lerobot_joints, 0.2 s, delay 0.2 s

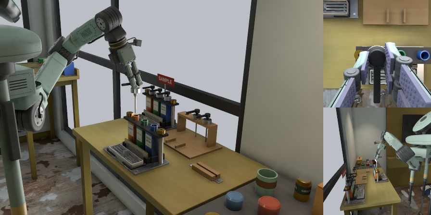R joints -33 115 48 117 71 107 -79, 557 -202 265, 38 -10 -92, -26 -97 0, 21. Torso joints 562. Camera -271 -987 545, 75 59 -32, 62 -78 2
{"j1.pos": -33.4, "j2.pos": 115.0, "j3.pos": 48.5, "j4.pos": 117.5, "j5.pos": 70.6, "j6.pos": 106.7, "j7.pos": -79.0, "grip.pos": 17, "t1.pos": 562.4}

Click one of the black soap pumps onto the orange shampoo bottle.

{"j1.pos": -34.7, "j2.pos": 112.2, "j3.pos": 51.7, "j4.pos": 123.0, "j5.pos": 73.2, "j6.pos": 103.5, "j7.pos": -80.9, "grip.pos": 10, "t1.pos": 562.4}
